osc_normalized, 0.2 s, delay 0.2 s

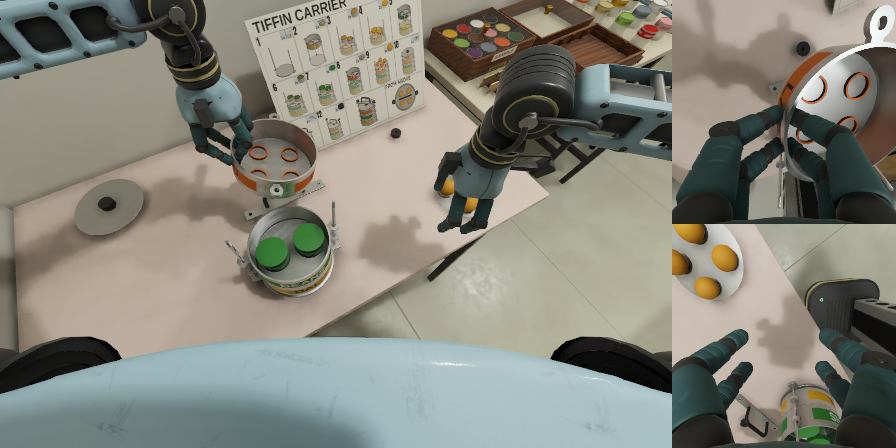R 363 -199 160, 0 0 -100, -100 8 0, 65, tips 19 -41 131, 19 41 131, -19 41 131, -19 -41 131. L 451 179 199, -5 -1 -100, 12 -99 0, 0, tips 18 5 130, 19 -6 130, -19 -6 130, -19 6 131. Base. Head 0 63. Camera 117 0 575, 45 0 -89, 0 -100 0

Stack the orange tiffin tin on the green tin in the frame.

[0.000, 0.000, 0.000, 0.000, 0.000, 0.000, -0.18, 0.000, 0.000, 0.000, 0.000, 0.000, 0.000, 0.000, 0.000, 0.000, 0.000, 0.000, 0.000, -0.071, -0.066, 0.083, -0.071, 0.042, -0.408, 1.00, 0.000, 0.000, 0.000, 0.000, 0.000, 0.000, 0.000, 0.000, 0.000, 0.000, 0.000, 0.000, 0.000, 0.000, 0.000, 0.000, 0.000]
